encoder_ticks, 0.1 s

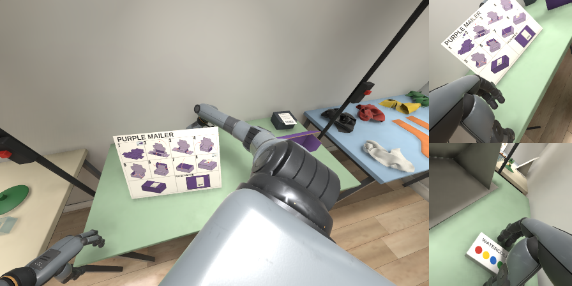R joints 22 49 -13 63 87 -65 -65, 581 -446 16, 1 2 -100, 65 76 3, 76, tips 17 0 124, 28 93 125, 6 93 125, -13 40 67. L joints -7 30 -14 136 48 -84 -25, 409 149 125, -1 0 -100, -47 88 0, 48, tips 17 -15 124, 26 -79 124, 6 -79 125, -13 -40 66. Torso joints 654. Base. Head -51 48. Camera 100 -61 667, 42 -52 -74, -77 -63 0
2303,2610,1903,2762,3033,1306,1306,76,17,0,124,28,93,125,6,93,125,-13,40,67,1973,2391,1886,3596,2594,1087,1760,48,17,-15,124,26,-79,124,6,-79,125,-13,-40,66,654,0,0,2048,1471,2594

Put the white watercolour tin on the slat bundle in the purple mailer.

2303,2609,1904,2759,3035,1306,1302,75,17,1,124,28,93,125,6,93,125,-13,40,67,1974,2391,1886,3596,2594,1087,1760,48,16,-15,124,27,-79,124,6,-78,124,-13,-40,66,654,0,0,2048,1472,2594
